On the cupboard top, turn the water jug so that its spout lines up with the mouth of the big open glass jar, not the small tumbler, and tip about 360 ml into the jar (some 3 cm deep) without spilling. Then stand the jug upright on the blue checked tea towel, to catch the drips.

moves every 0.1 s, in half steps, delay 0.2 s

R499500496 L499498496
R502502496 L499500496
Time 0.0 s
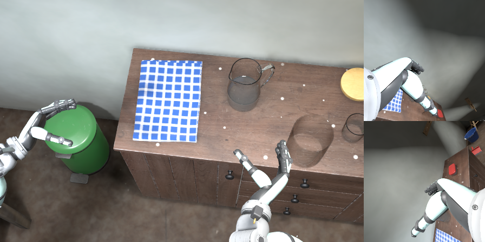C567 R534777351471505595591532526096t515488623i521606624m504606625r487607622e574823266 L414799381600505503503495400096t515512623i521394624m504394625r487393622e328855309

R502510496e493520514 L499510496e512512511
R500520494e495532515 L500522497e512524511
R500532494e495544515 L500534497e510536512
R502540496e495550512 L499540498e510542512
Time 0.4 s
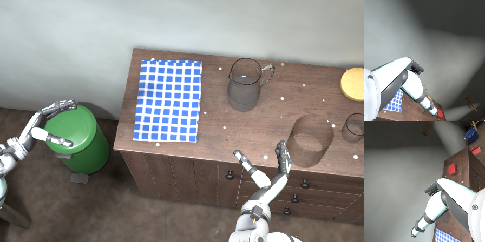C567 R534779351471505595591532526096t515488623i521606624m504606625r487607622e574825266 L414802381600505503503495400096t515512623i521394624m504394625r487393622e328858309

R502552496e495558507 L497550497e511550506
R502550496e495558510 L499550496e511550506
R500546494e495556512 L499546496e511546509
R500542494e495552515 L500542497e510544512
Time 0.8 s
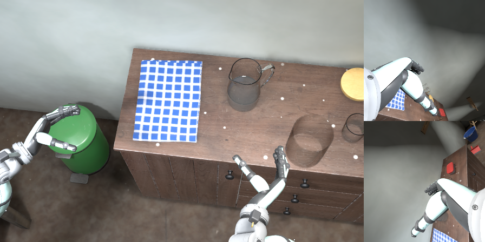C567 R534790351471505595591532526096t515488623i521606624m504606625r487607622e574835265 L414812381600505503503495400096t515512623i521394624m504394625r487393622e328867308

R502542496e495552515 L499540498e510544512
R502542496e495552515 L499540496e510544512
R502542496e495552515 L499542496e511544509
R500540494e495550515 L499540496e510542512
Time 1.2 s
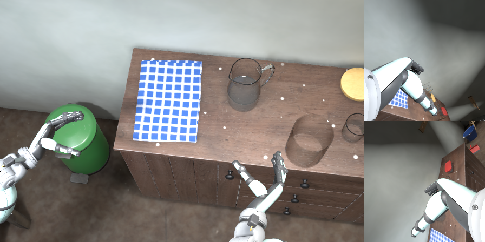C567 R534799351471505596591532526096t515488623i521606624m504606625r487607622e574844265 L414821381600505503503495400096t515512623i521394624m504394625r487393622e328877308

R500542494e495552512 L500542497e511544509
R500540497e495550512 L500540497e511542509
R500536497e495546512 L499536498e511540509
R502534496e496544514 L497532497e510538512
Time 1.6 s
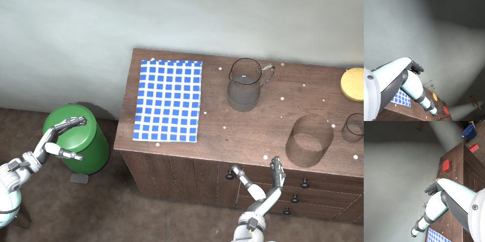C567 R534808351471505595591532526096t515488623i521606624m504606625r487607622e574853265 L414831381600505503503495400096t515512623i521394624m504394625r487393622e328886308

R500538494e495548512 L499538496e509542511
R500542494e495550512 L499542496e508544509
R502542496e495552512 L500542497e508544509
R502542496e495552512 L500542497e511544509
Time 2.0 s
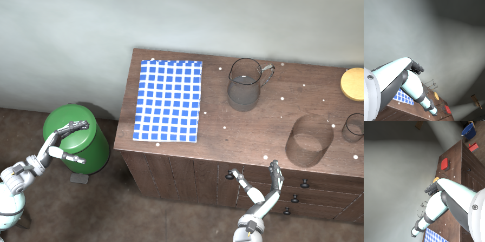C567 R534817351471505595591532526096t515488623i521606624m504606625r487607622e574862265 L414839381600505503503495400096t515512623i521394624m504394625r487393622e328894308

R500540497e495550512 L500540497e511542509
R499534496e495544515 L499534496e509540511
R502524496e494538521 L497522497e509532516
R502514496e494526518 L497512497e509520516
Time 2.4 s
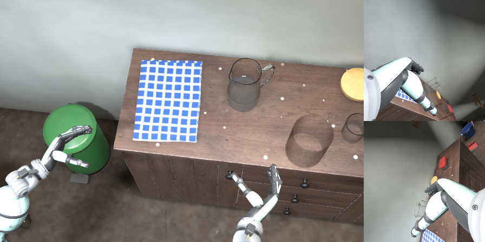C567 R534825351471505595591532526096t515488623i521606624m504606625r487607622e574870265 L414847381600505503503495400096t515512623i521394624m504394625r487393622e329903309

hold
hold
hold
hold
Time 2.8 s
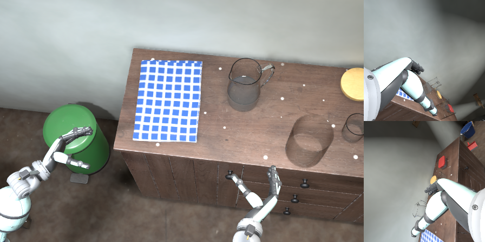C567 R534827351471505595591532526096t515488623i521606624m504606625r487607622e574873266 L414849381600505503503495400096t515512623i521394624m504394625r487393622e328905310

L500500497
Rt500499500i500502500
Rt500493497i500508496m500504498r500502499
Rt498485493i500516491m500512493r500509495
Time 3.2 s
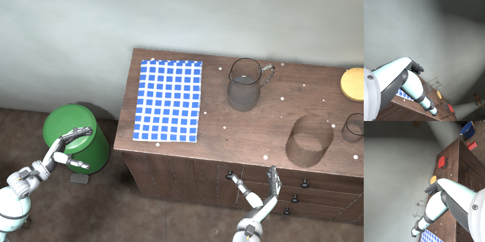C567 R534827351471505595591532526096t515488623i521606624m504606625r487607622e574873266 L414849381600505503503495400096t515512623i521394624m504394625r487393622e328905310

Rt500481488i500519488m500518488r500513492
Rt500482487i500519486m500519486r500520485
Rt500489490m500512490
Rt500495494i500506493m500507494
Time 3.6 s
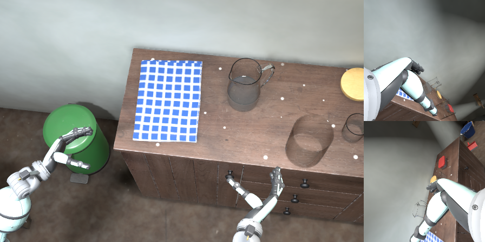C567 R534827351471505595591532526096t515469613i521623614m504623614r487620614e574873266 L414849381600505503503495400096t515512623i521394624m504394625r487393622e329905310

Rr500505496
Ri500501498
R502504506t500503503i500495504m500496503r500497503
R504514523500502500500t500505505i500495504m500495504r500495504
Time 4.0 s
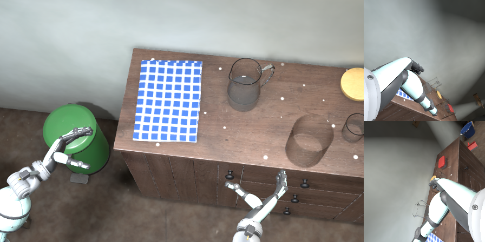C567 R534827351471505595591532526096t515464607i521629607m504630609r487630605e574873266 L414849381600505503503495400096t515512623i521394624m504394625r487393622e329905310

R508526546497502500500m500495504r500495504
R512536566496504498500t500502501i500499500m501500500r500497502
R512546579497506497500t501507504i500497502m500499501
R509550584499508496500t500500501i500499501r500499501e471536549
